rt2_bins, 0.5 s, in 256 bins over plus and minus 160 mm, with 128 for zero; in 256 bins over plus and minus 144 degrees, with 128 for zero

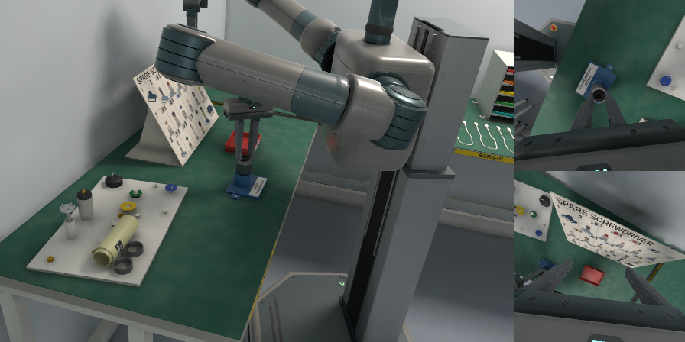R 507 -362 326, 0 0 -100, 0 -100 0, 128. L 341 -81 106, 0 0 -100, 95 32 0, 27. Camera 440 1066 701, -10 -87 -49, -99 7 8

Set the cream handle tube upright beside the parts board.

0 128 128 128 128 128 128 0 128 129 131 128 128 128 172
